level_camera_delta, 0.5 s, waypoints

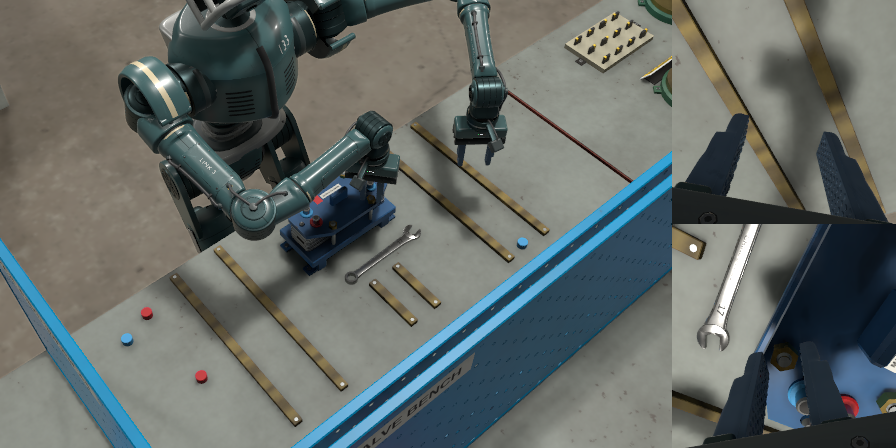R 74 1411 1156, 1 100 0, -98 1 18, 25. L 312 1402 1254, 0 100 0, -100 0 -3, 52. Base. Camera 2364, 0 80 61, 100 0 0

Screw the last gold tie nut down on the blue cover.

R500497500500374500500 L500500500 B500500500
